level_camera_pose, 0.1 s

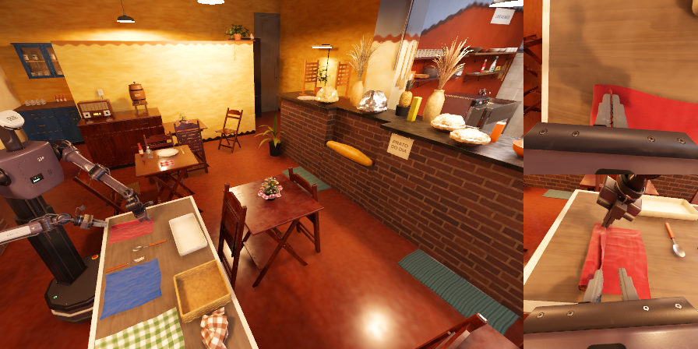R -1015 974 1108, 76 54 36, 52 -17 -84, 25. L -809 1039 1236, 6 90 44, 42 37 -83, 2. Base. Camera 1065, -1 49 87, 100 1 0
R246743527576554536552483416025 L298760559506590544542537417002 B500500500

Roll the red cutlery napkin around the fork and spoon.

R246744528580548535553468422025 L298760559506590544542537417003
